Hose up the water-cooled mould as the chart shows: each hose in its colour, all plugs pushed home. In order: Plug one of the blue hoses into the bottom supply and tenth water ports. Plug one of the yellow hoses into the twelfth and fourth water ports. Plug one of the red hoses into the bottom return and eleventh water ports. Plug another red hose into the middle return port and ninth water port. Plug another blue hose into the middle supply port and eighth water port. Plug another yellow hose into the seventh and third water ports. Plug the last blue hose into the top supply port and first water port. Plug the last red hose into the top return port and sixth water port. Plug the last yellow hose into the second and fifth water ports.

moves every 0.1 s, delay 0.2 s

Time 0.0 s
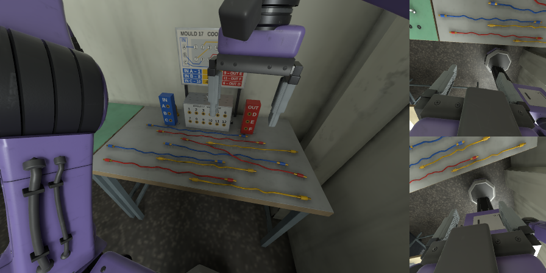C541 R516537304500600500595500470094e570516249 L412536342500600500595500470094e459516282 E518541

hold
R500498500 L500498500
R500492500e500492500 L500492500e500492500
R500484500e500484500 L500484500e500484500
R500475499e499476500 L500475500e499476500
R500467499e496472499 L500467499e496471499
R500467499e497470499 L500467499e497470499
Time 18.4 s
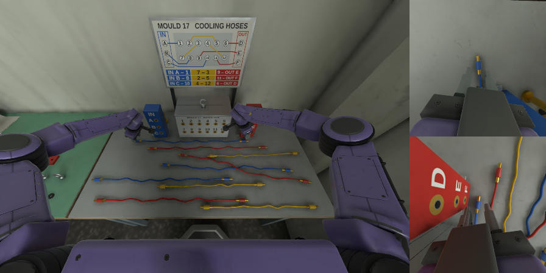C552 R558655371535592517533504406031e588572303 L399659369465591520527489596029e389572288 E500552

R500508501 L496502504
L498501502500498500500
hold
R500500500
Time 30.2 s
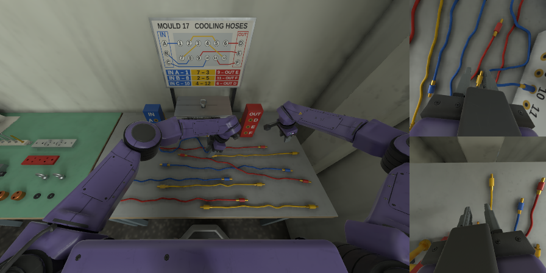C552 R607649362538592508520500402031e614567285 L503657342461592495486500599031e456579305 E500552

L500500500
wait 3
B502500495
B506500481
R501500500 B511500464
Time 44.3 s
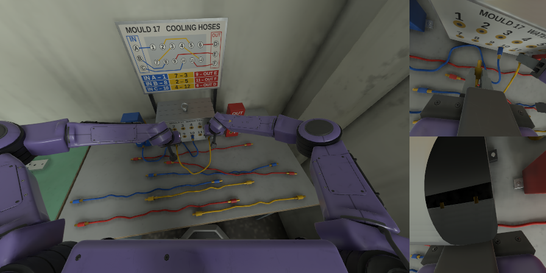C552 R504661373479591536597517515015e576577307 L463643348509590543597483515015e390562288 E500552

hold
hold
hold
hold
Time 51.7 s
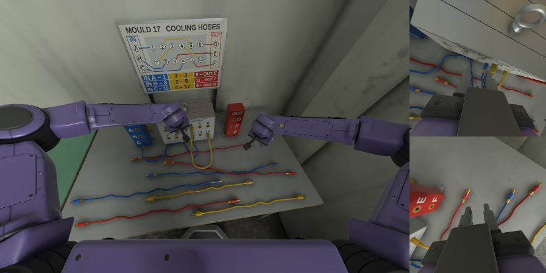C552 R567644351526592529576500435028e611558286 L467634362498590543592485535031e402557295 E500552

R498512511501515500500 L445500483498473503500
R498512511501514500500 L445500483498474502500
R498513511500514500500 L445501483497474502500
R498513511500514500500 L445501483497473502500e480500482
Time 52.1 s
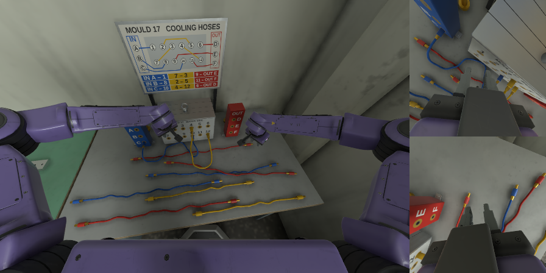C552 R566648355530592525564499423028e606560291 L451634357484591539579488560031e395555290 E500552

R498513510500515500500 L446501483497473502500e480503482
R498513511501515500500 L448503483497473502500
R498513511501515500500 L451507483497474502500
R498513511500514500500 L455514484497474502500
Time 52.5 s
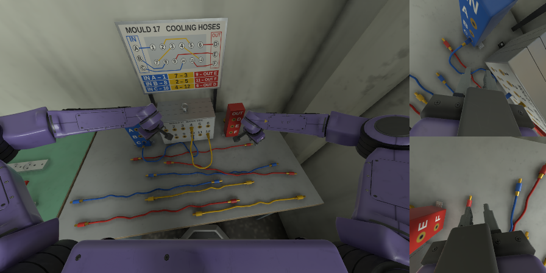C552 R566652358534592520551499414028e601563295 L434634352473591531559491580031e388555284 E500552

R498513510500514500500 L459522486497473501500
R498513510500514500500 L464531487497473501500
R498512510501514500500 L469538488497474501500
R498511509500513501500 L472543488497474501500
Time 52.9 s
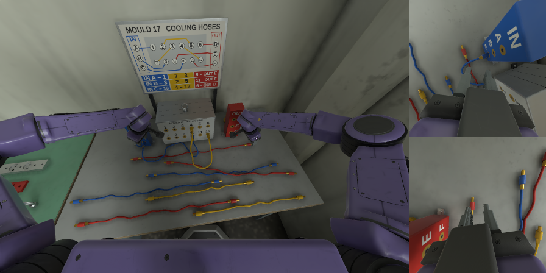C552 R565656361537592514537499407028e596567299 L419637347465592519535494594031e384557280 E500552

R498509508500511501500 L474544489497474500500
R498508506500508500500 L477542490497476500500
R499506505501506500500 L480536491498479500500
R499504503501504500500 L485528493498484500500
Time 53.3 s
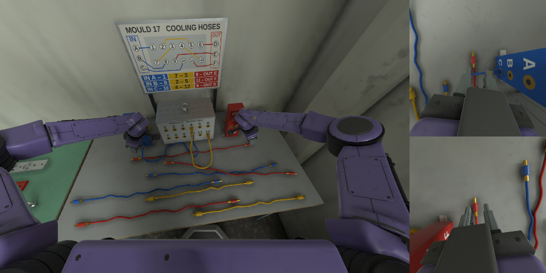C552 R565660364538592509523500403028e591570302 L410650343461592505507497600031e384562282 E500552

R500502502500503500500 L489519495499489500500
R500501501500502500500 L494512497
L497506498500497500500
R500501500500501500500
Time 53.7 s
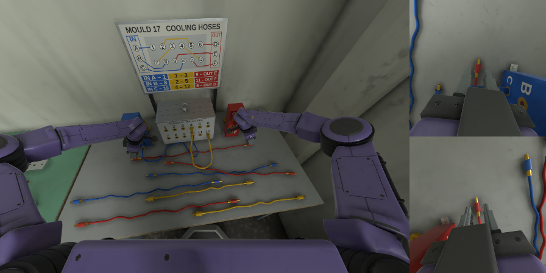C552 R564661365539592507517500402028e589572303 L404660341461592495487500599031e385567283 E500552

hold
hold
hold
R500508501500500500506 L500508501500500500492
R499517503 L500517503
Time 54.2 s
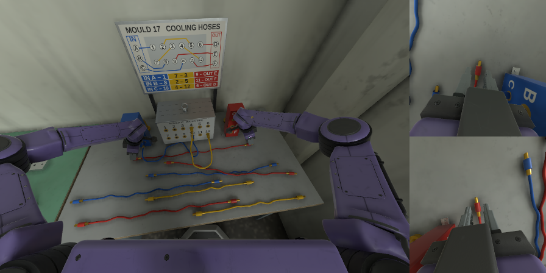C552 R564662366539592506516500401028e588573303 L404661340461592494484500599031e385568284 E500552

R499525503500501500500 L500525503
R499528503 L500527503
R500524501 L500524501
R500518500 L500518500
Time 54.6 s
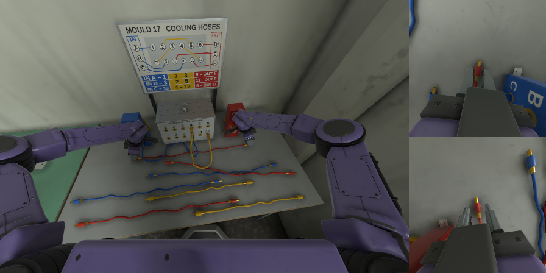C552 R564665366539592506516500401034e586575304 L404665341461592494484500599023e386570285 E500552

hold
R500505500
hold
hold
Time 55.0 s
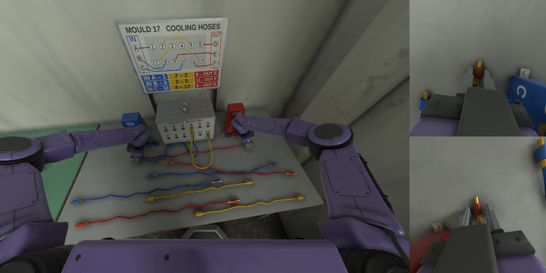C552 R564672367539592506515500401034e585579304 L404672341461592494484500599023e387573287 E500552

hold
R500500500500500500466 L500500500500500500477
hold
hold
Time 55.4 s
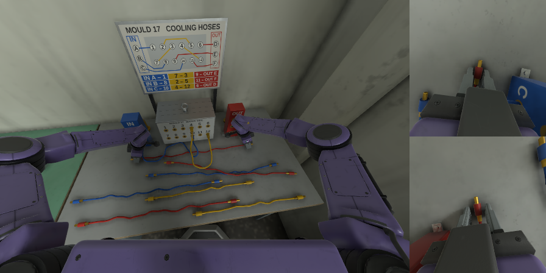C552 R564672367539592506515500401034e584580304 L404672341461592494484500599022e387573287 E500552

hold
R499495499 L501495500
R497486499 L503485501
R495473495500499500500 L506471496499501500500e493487492
R495459488499498500500 L509457488498502500500
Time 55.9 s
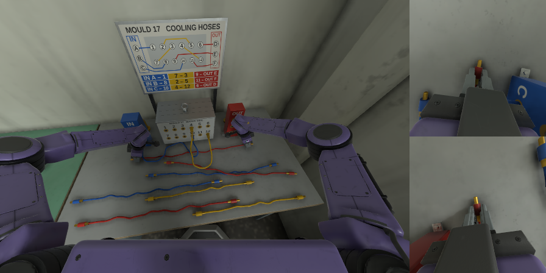C552 R564672366539592506515500401015e584579304 L404671341461592494484500599016e387573287 E500552

R497452474497496499500 L511451473495505499500
R502452459494493498500e530465484 L511451457493507499500
R507459444492491498500e535467479 L511459442490510500500
R510468435490490497500 L511468431488511500500
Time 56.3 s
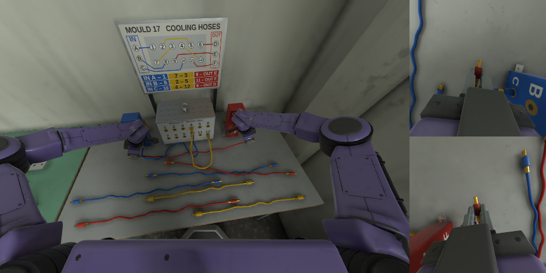C552 R562660362539592506518499402015e588572302 L406659337462592493488502599016e384568283 E500552

R511476429489489497500 L512476427487513501500
R511483426489489496500 L515480427487515501500
R510489430490487496500 L520481439488518501500
R507493438491483496500 L527478458489521502500
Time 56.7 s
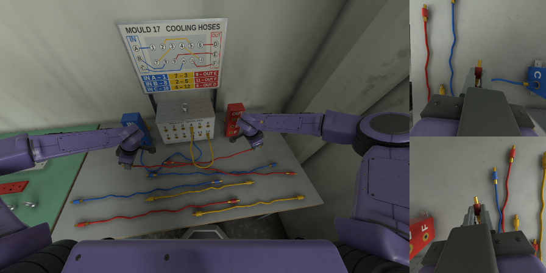C552 R565651346541591503527491404015e599562296 L409650320461591489498511599016e377562273 E500552

R502498458494479497500 L534475482492524502500
R496503482498477499500 L539473504495526502500e524479526
R491507505502476501500 L542473519497526501500
R486509520504476503500 L544475527498526501500
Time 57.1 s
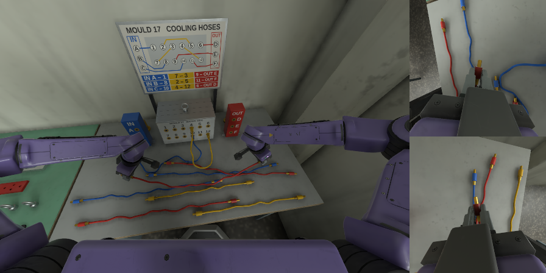C552 R567648326544590503545481413015e606557290 L418642305456589488522523595016e377557271 E500552

R483510527505476504500 L545478531498526500500
R482510530506476505500e500509503 L547482532499527500500
R482510531506476506500 L549488533499527500500
R482510532506476506500 L551493534500527501500
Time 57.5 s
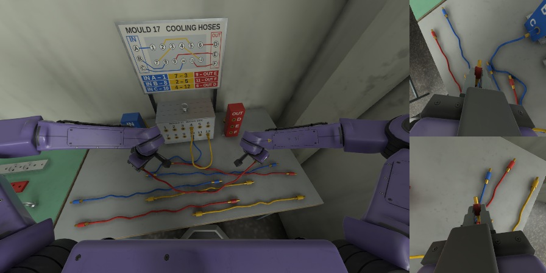C552 R563651330539590517566485427015e606557289 L432634313453588499547526584016e387551280 E500552

R482510532505475507500 L552497534500527501500
R482510532505475507500 L552499535500527500500
R481509531505475507500 L552500535500527500500
R481509530504476508500 L552500535500527500500
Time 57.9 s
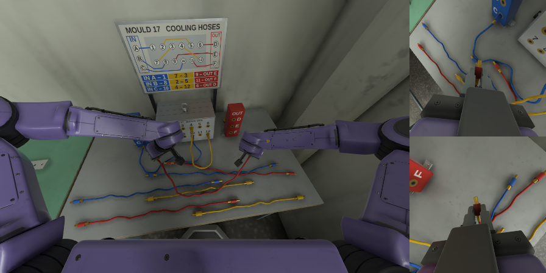C552 R557654340527591531584493446015e606560290 L447632323453588512569528567016e400547290 E500552

R481509530504476508500 L553500536500527500500
R481509530503476508500 L554501536500527500500e540508517
R481510530503475508500 L557503538500525500500
R480510530502475508500 L561507540501523500500
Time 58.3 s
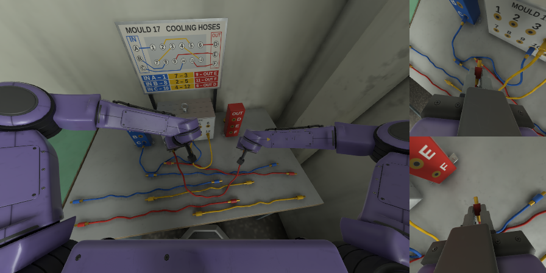C552 R552657349513591539594501467015e607563291 L462632333457588523583528548016e414546297 E500552

R480510529501476508500 L563512541501520500500
R481509529501476509500 L564517541501516500500
R483508530501479508500 L559525539501512500500
R485508532501483507500 L549534535501508500500
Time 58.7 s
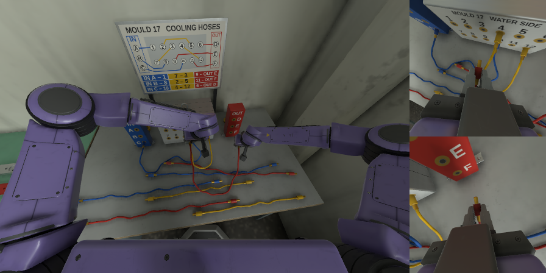C552 R545660359493591541599510496015e606567292 L482634347464587533593529523016e428550302 E500552

R489507530501489504500 L532544528501505500500
R492505524 L511552519501503499500
R495503516 L495552514
R497501509500499501500 L486547515
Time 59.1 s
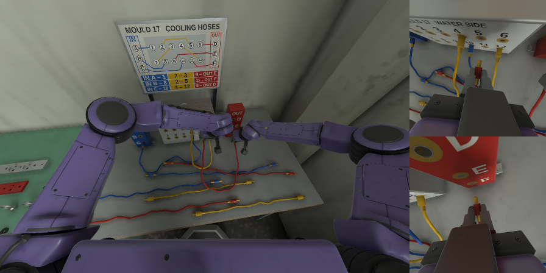C552 R540663368480590539598517513015e602571295 L497645357466587536594530515016e444560305 E500552

L485536516
L489523516
L494512512
hold
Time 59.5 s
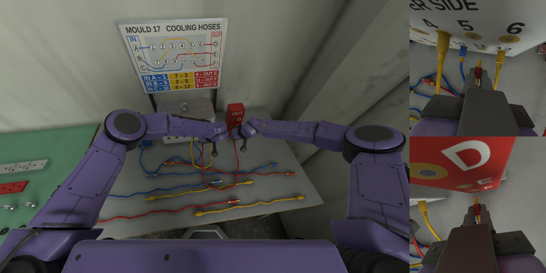C552 R540664371478590539597517515015e601572296 L494659362468587537595529514016e447570307 E500552

L498502503
hold
hold
hold
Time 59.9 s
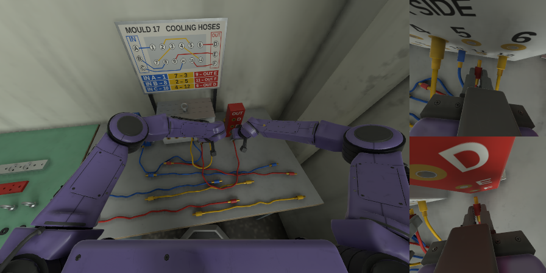C552 R540664371478590539597518515015e600572296 L493661364468587537595529514016e447573307 E500552

hold
R500499502 L500499502
R500499504 L500498505
R500499506499500499500 L500498507
R500499507 L499499507
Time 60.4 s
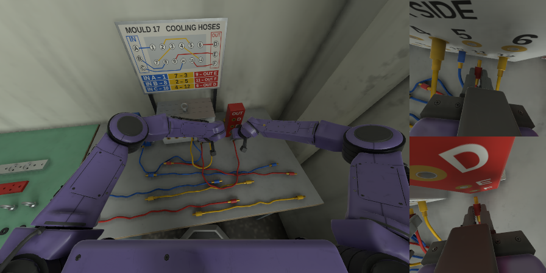C552 R540664372478590539597518515015e600572296 L493661365468587537595529514016e447573307 E500552

R499499507 L499499507
R499499507 L499500507
R499499508 L499500508
R499499509 L499500510
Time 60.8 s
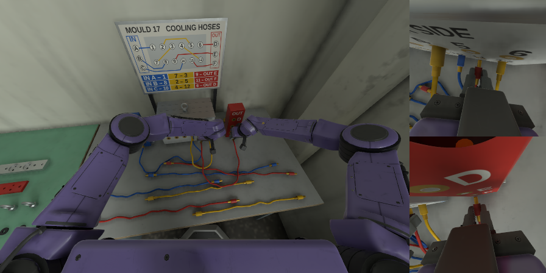C552 R540663374479590538597517514015e599572297 L492661367468587537595529514016e447574306 E500552

R499500510 L499500511
R498500511 L497500511
R498499512 L497500512
R498499513 L497500514
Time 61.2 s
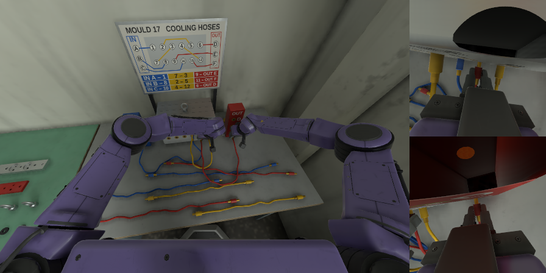C552 R539663376479590537598517515015e597573299 L492661369468587536595529514016e448575307 E500552

R498499513 L497500513
R498499512 L497500513
R498499514 L497500515
R498499515 L497500516
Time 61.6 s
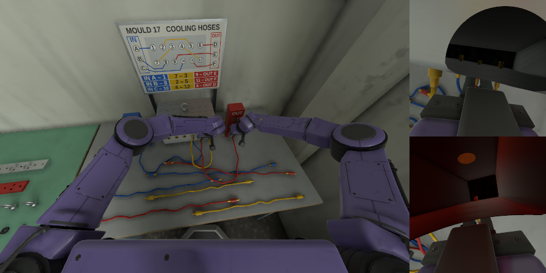C552 R539663379479591536598517514015e595574301 L492661372468588535595529514016e449576308 E500552

hold
hold
R499500508 L498501508
R499500503 L498501504
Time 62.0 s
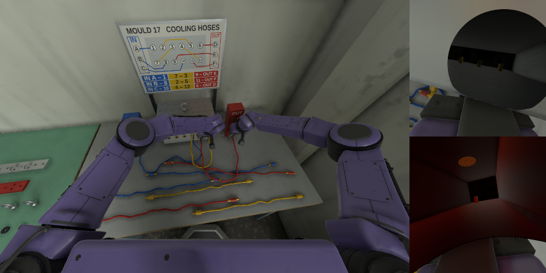C552 R539663380479591536598517514015e594575302 L492660373468588535595529514016e450577308 E500552

R500499500 L498501501
R500499498 L499500499
R500499499 L499500501
R499499501 L498500502
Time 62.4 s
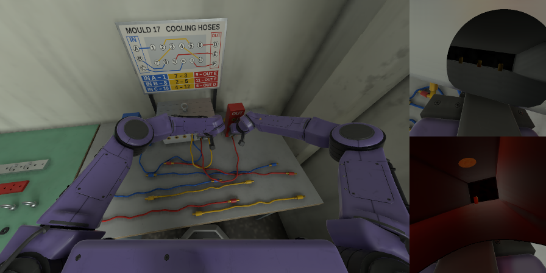C552 R539663379479591537598517514015e595574300 L492660372468588536595529514016e449576307 E500552

L498500503
hold
hold
hold
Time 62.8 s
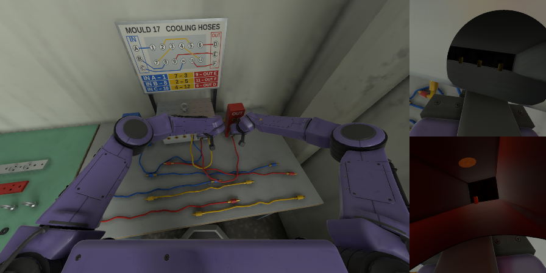C552 R539663379479590537598517514015e595574300 L492660372468587536595529514016e449576307 E500552

R500499501500500500516 L499500502501499500516
hold
hold
hold
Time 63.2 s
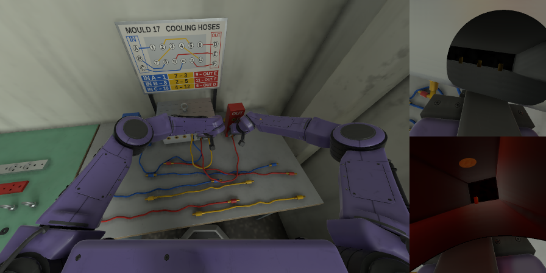C552 R539663379479590537598517515031e595574300 L492660372468587537595529515029e449576306 E500552

R501495497 L502495498
R501487492 L505487495
R506478485500503500500 L508477492
R513474477500507500500e523480484 L511468488
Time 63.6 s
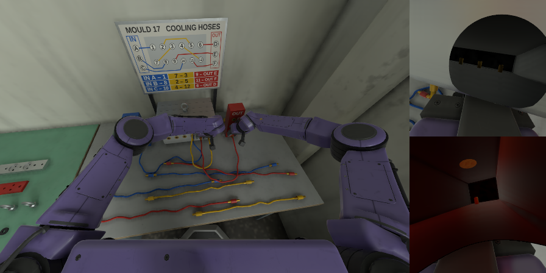C552 R539663379479590537598517514031e596574299 L492660372467587537595529515032e450576306 E500552

R522477473500514499500e527481480 L512461484
R529486472500519498500 L512457482500498500500
R534495473500523498500 L504459480500494499500
R536501474500525497500 L491467479500487498500e485478499
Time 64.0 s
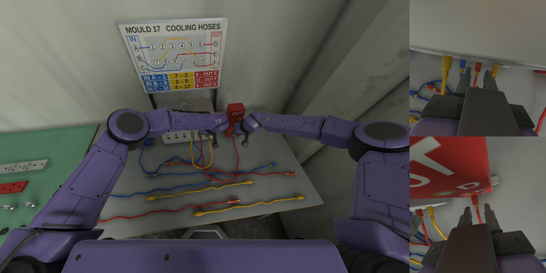C552 R543655372483590539598516506031e602568295 L495650368468587537595529515032e449569306 E500552

R537504474499526497500 L479475478500481497500e477481499
R537504474499527497500 L471482478500477496500
R537504474499527498500 L467485478501476495500
R537504473499527498500 L466487478501475495500
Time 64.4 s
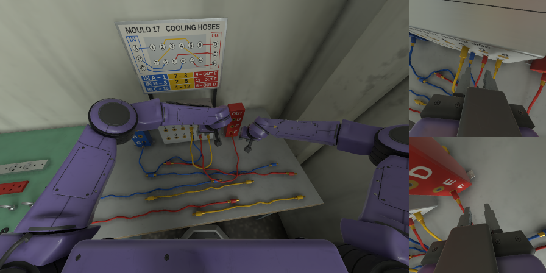C552 R553655365494591542598514483031e608565290 L494641363466588534593527525032e445561306 E500552

R538504473499526498500 L466489478502475496500
R538504472498526497500 L467491478502475496500
R537504472498526497500 L467495479502475496500
R537504472498526497500 L468500480502475496500
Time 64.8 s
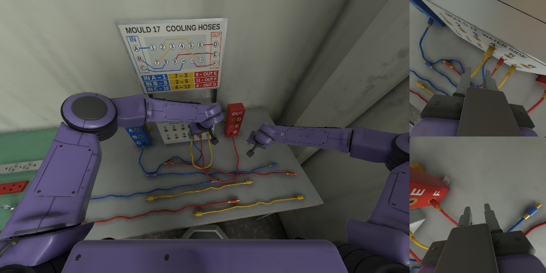C552 R566657356509591540587512453031e613564285 L483636355462589525583521551032e435557305 E500552

R537504472498527498500e514503483 L470508481502475496500
R536504471498526498500e514504482 L472516482503475497500
R537503471498527498500e513506483 L474522482503475497500
R537504471497526498500e512504483 L475526483504475497500
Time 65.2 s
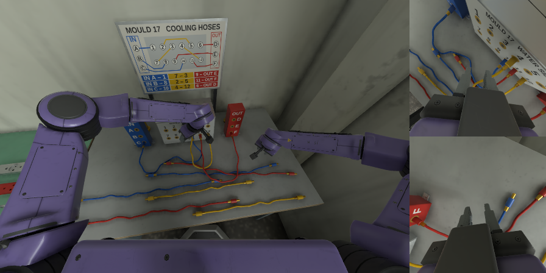C552 R578658347522591534571509430031e618564280 L473636349461590517568515572032e426555304 E500552

R536504471497526498500 L475527484504476497500
R535504471497526499500 L475529484504476497500
R535503471497526499500 L475529484504476498500
R535504470497527499500 L475529483504475498500
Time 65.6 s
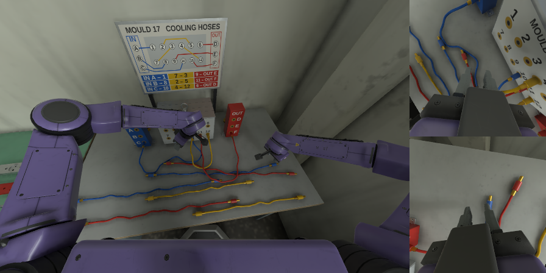C552 R588659339531592525552506415031e622566274 L466643344460591511549511586032e419560303 E500552

R535504470497527499500 L476528484504475498500
R535504470497526499500 L476528484505476499500
R532503473498524499500 L478526486505478499500
R528503476498521499500 L481523487504481499500
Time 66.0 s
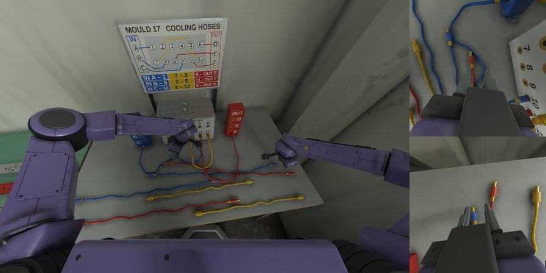C552 R601660329538592511522503402031e625567268 L458653339461592504522505598032e413565302 E500552

R521502482498517500500 L485517490503486499500
R515502487498512500500 L489512493502490500500
R509501492499507500500 L494507496501494500500
L497504498
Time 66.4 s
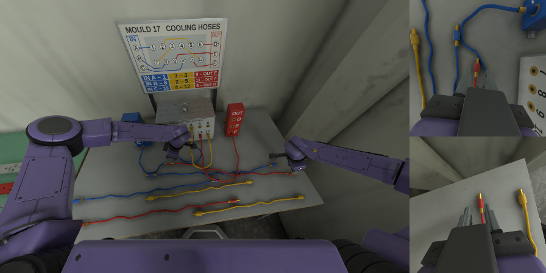C552 R609661322539592501500501400031e629569261 L452660335461592500502500600032e407570301 E500552

R502500498
hold
hold
hold
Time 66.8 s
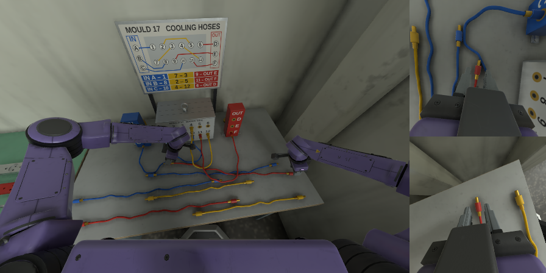C552 R611661320539592498495500400031e629570260 L451661334461592499498500600032e406571300 E500552

R500508501500500500503 L499506501500499500492
R500517501 L499513501500498500500
R500526501 L499520502
R500529501 L499522501500498500500
R500525501 L500519501
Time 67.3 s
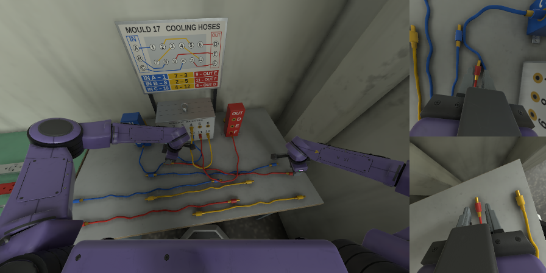C552 R611663321539592498495500400034e629570261 L451662334461592499497500600024e407572300 E500552

R500519500 L500514500
L500509498
L500504497
L500502497
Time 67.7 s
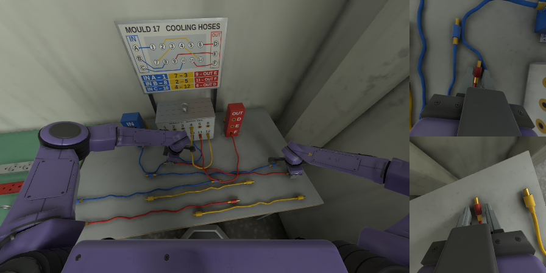C552 R611671321539592498495500400034e627571265 L450669334461592498495500600024e408576301 E500552

R499501500 L500501497
L500504498
L500506499
L500507499
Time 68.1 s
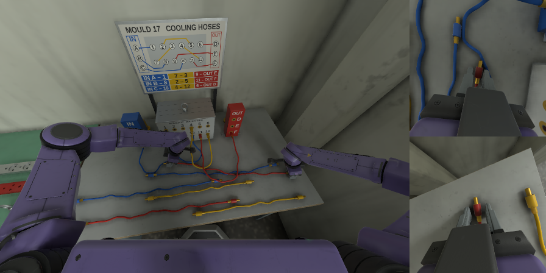C552 R611672321539592498495500400034e627571266 L450670334461592498495500600024e408576301 E500552

L500507500
hold
hold
hold
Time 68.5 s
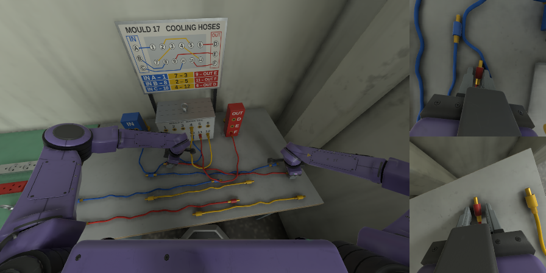C552 R611672321539592498495500400034e627571266 L450672334461592498495500600024e408578301 E500552

R500500500500500500466 L500501500500500500477
hold
hold
hold
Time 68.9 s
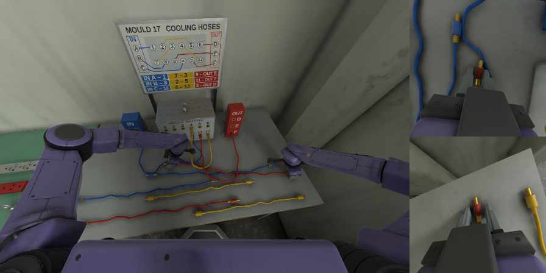C552 R611672321539592498496500400019e627571266 L451672334461592498495500600022e409578301 E500552

R500499501500499500500 L500499500
R497492506500498500500 L502491500
R493483512500495500500 L505480501500501500500
R487472520500491500500 L509468503501505500500e498483499
R481466525500486500500e495489508 L511462506502510500500
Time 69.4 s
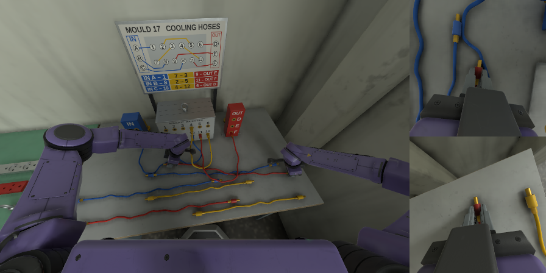C552 R611672321539592499496500400015e627571266 L451672333461592498495500600015e408578301 E500552

R474469527500481500500 L510466509503517500500
R470477526500478499500 L508475511504521500500
R467486524500476499500 L506482512505524500500
R465490523500474500500 L506486513505525500500
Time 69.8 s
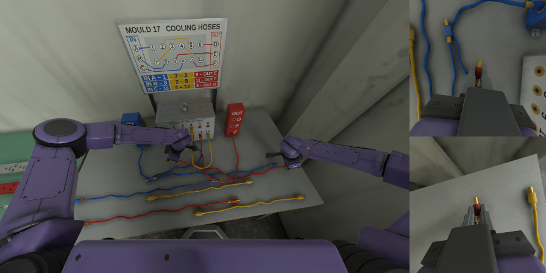C552 R606663328539592504509500400015e625568268 L454662335461592503504498600015e408572301 E500552

R464492522500474500500 L506487513505526499500
R464492521500474500500 L507487513505526499500
R464493520500474500500 L507487513505526498500
R464493521501474500500 L507487513505526498500
